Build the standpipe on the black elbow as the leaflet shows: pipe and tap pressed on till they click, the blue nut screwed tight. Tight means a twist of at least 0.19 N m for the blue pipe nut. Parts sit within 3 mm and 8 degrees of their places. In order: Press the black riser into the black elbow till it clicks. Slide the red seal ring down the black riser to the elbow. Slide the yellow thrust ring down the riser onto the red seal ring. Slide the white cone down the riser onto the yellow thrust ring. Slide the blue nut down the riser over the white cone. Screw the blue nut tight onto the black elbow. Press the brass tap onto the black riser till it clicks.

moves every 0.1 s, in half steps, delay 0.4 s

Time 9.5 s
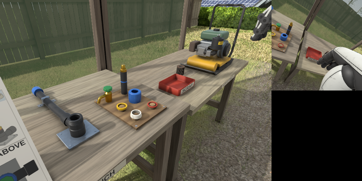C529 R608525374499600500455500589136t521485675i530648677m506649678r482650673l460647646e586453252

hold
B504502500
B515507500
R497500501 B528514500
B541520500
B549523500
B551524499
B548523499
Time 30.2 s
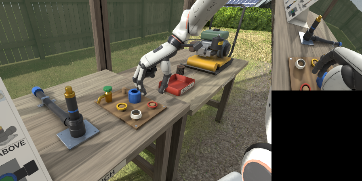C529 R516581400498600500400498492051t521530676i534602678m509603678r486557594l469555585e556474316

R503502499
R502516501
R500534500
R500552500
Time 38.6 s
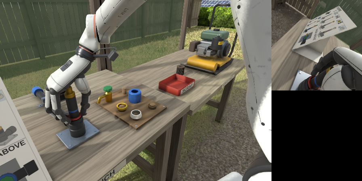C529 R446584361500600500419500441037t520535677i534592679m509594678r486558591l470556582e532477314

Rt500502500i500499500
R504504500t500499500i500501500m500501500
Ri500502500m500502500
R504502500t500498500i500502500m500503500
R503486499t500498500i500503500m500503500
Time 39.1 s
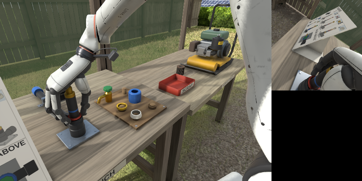C529 R446584361500600500420499440037t521535677i534592679m509594678r486558591l470556582e532477314

R503464499500502500500t500495499i500507499m500506500
R503434499500506500500t501494499i499511499m500508500r500500501l500500501
R503414499500506500500t501497500i499508500m500506500r500500502l500500502
R502402501500506500500t501500500i500503500
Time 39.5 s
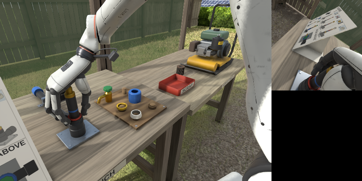C529 R446584361500600500420499440040t520533677i534594679m509595678r486558591l470556582e532477314

R504398502500508500500
R515398511500512500500
R528414525501516498500r500499501
R549454546498522499500
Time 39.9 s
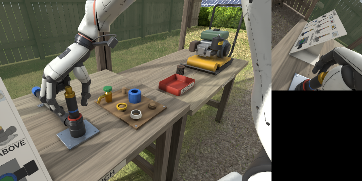C529 R446575361500600500418500443054t521528677i534603678m509603678r486558592l470556583e535475310

R566494562498528499500
R570532567500532500500
R566554560501534498500
R563568554501534498500
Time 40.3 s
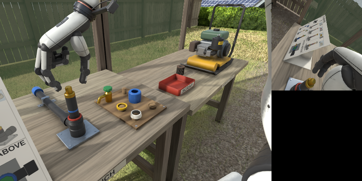C529 R449551363500600500413500450054t521529677i534604678m509604678r486557593l470556584e540472305

R559572553503532499500
R559574553503528499500
R557570552503526499500
R555566548503522499500
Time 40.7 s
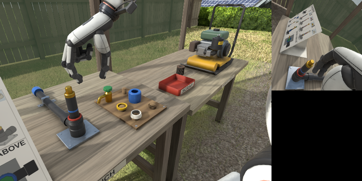C529 R461554375500600499405499468054t521529677i534604678m509604678r486557594l470556584e545471305

R550558544503518499500
R537546533503512499500
R525530521503508499500
R515516510
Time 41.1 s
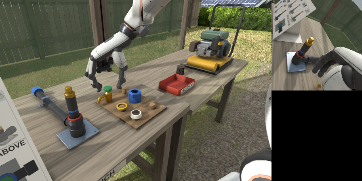C529 R475571388500600499400500493054t521529677i534604678m509604678r486557594l470556584e547472308

hold
hold
hold
R501500498
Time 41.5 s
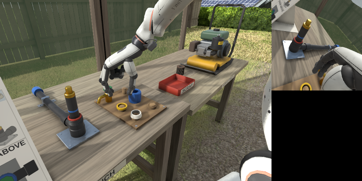C529 R482580396500600499400500503054t521529677i534604678m509604678r486557594l470556584e548473313

hold
R500500500
hold
R501500498
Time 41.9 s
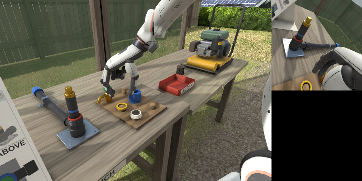C529 R483582396500600500400500503054t521529677i534604678m509604678r486557594l470556584e548473313

hold
R501498498
R501500498
R503514499
R503532499
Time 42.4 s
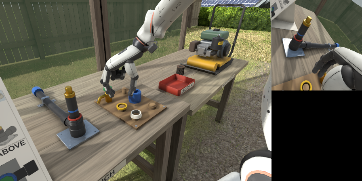C529 R483582397500600500400500503054t521529677i534604678m509604678r486557594l470556584e548473313

R503550499
R504562497499502502500
R504554497
R503538499502500501500
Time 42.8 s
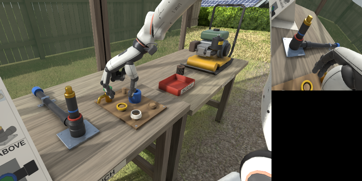C529 R483584396500600500400500503054t521529677i534604678m509604678r486557594l470556584e547474313

R500516500
R501506498
hold
hold
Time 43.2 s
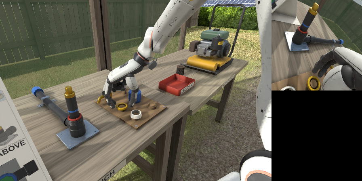C529 R483596396500600499400500504054t521529677i534604678m509604678r486557594l470556584e546476319

hold
hold
R503496499
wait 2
R501498498
hold
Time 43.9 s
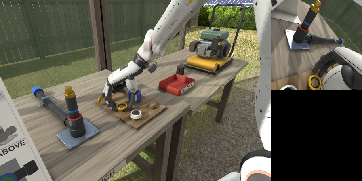C529 R483598397500600500400500504054t521529677i534604678m509604678r486557594l470556584e545476319

Rt500503500i500497500m500497500
R504498497t500505500i500494500m500495500
R504500495t500505500m500495500
R504500497t500504500i500494500m500495500
Rt500504500i500494500m500495500
Rt500504500i500494500m500499500
Rt500499500i499494500
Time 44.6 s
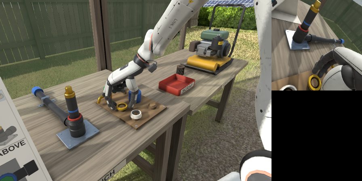C529 R484597396500600500400500504048t521531677i534601678m509601678r486557594l470556584e546476319

Rt500504499i499498499m500497499r500500499
Rt500510498i499497498m500495498r500500496l501500497
Rt501509498i499498499m500496499
Rt501509498r500500496l501501496
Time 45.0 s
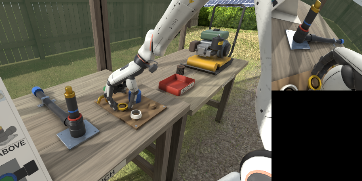C529 R484598396500600500400500504040t522534677i534594679m509598678r486557594l470556584e546476319

Ri500496499m500496499r500500496l501501496
Rr500500496
Rt500508499r500501496l500501497
Ri499496499r500501496l500501497
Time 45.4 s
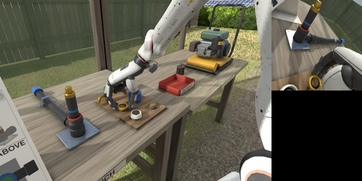C529 R484598396500600500400500504039t521535677i534594678m509596678r486557591l470556582e546476319

hold
R501496498r499501496l500501497
R501480498
R503462499r499501497l500501497
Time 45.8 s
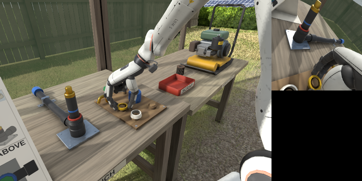C529 R484598396500600500400500504039t522535676i534594678m509597678r486557586l470558577e546476319

R503438499t500509498r500502498
R501418498
R497406496498498499500t500510498m500495498r500502499
R491402491t500511498i499495499m500494498r499502499
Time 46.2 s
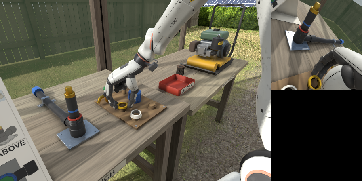C529 R484595396500600500400500504039t522535677i534594678m509597678r486558581l469559574e546476318

R475406477500498500500t501512497i499494499
R459418461500496500500
R445432447
R440446440498496499500
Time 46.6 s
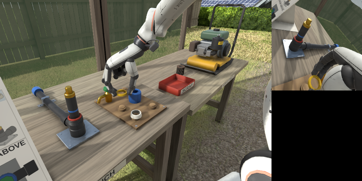C529 R483578396500600500400500503038t521535677i534594678m509596678r486560580l469559572e548473312

R435450436
R434452438499496502500
R434456438499496502500
R433464435499496502500
